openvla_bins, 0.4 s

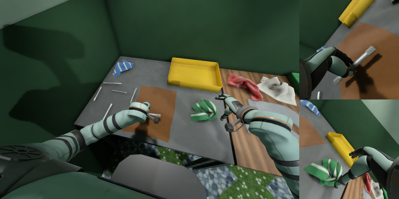R 325 39 502, 2 32 95, -1 -95 32, 81, tips 13 -10 103, 18 89 104, 3 90 105. L -15 78 628, 2 58 81, -17 80 -57, 12, tips 13 -25 105, 18 -48 106, 3 -50 105. Base. Head 14 49. Camera 1382, -3 -58 -81

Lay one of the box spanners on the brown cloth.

128 128 128 128 128 128 255 128 128 128 128 128 128 128 128 128 141 142 142 129 137 140 1 128 128 128 128 128 128 128 128 128 128 128 128 128 128
